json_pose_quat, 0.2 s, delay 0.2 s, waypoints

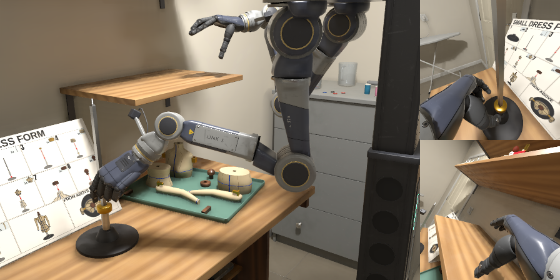R 483 -97 465, 38 55 -74, 57 49 66, 96, tips 15 -12 123, 21 106 124, 4 106 125, -13 107 122, -28 104 102. L 474 399 140, 48 -12 -87, -26 -97 -1, 35, tips 15 -12 124, 16 -80 125, 6 -43 74, -10 -40 66, -21 -39 60. Base. Camera -227 1043 560, 51 -81 -30, -85 -52 -3
{"right": {"position": [0.483, -0.097, 0.465], "rotation": [0.076, 0.360, 0.861, 0.351], "gripper": 0.096, "thumb": [0.015, -0.012, 0.123], "index": [0.021, 0.106, 0.124], "middle": [0.004, 0.106, 0.125], "ring": [-0.013, 0.107, 0.122], "little": [-0.028, 0.104, 0.102]}, "left": {"position": [0.474, 0.399, 0.140], "rotation": [0.026, 0.958, -0.127, 0.254], "gripper": 0.035, "thumb": [0.015, -0.012, 0.124], "index": [0.016, -0.080, 0.125], "middle": [0.006, -0.043, 0.074], "ring": [-0.010, -0.040, 0.066], "little": [-0.021, -0.039, 0.060]}, "base": [0.000, 0.000, 0.000]}

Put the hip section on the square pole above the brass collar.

{"right": {"position": [0.483, -0.098, 0.465], "rotation": [0.076, 0.362, 0.861, 0.350]}, "left": {"rotation": [0.027, 0.958, -0.127, 0.254], "gripper": 0.046, "thumb": [0.015, -0.002, 0.125], "index": [0.017, -0.093, 0.126], "middle": [0.005, -0.046, 0.094], "ring": [-0.010, -0.038, 0.078], "little": [-0.021, -0.038, 0.064]}}
